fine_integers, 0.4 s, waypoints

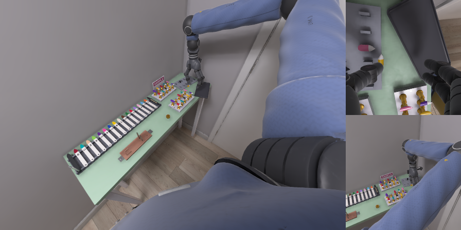R 739 -492 56, -18 -5 -98, -94 -29 18, 79, tips 0 -52 176, 15 50 178, -15 50 178. Base. Camera 126 -39 573, 58 -27 -77, -42 -91 0
73907,-49199,5561,24041,-17781,-1683,7947,0,-5153,17643,1517,5047,17800,-1517,5042,17797,0,0,0

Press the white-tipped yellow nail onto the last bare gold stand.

73907,-49199,3961,24045,-17779,-1692,7969,0,-5120,17621,1517,5064,17790,-1517,4978,17812,-8,26,1
